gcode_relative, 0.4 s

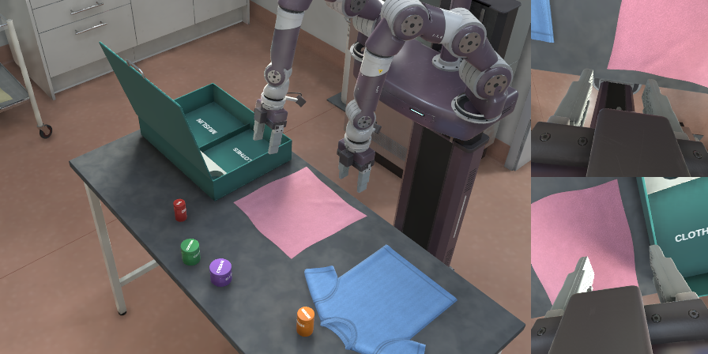R 451 -217 186, 20 1 -98, -11 -99 -3, 70. L 353 42 162, 0 0 -100, -3 -100 0, 62. Base. Camera 1356 885 1317, -47 -58 -66, -77 64 0

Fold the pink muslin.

T1 G91 G1 X29.2 Y30.7 Z-20.5 A-0.3 B3.5 C0.3 S58.8
T2 G91 G1 X-12.2 Y-32.7 Z-22.0 A-0.2 B0.2 C-0.9 S54.7
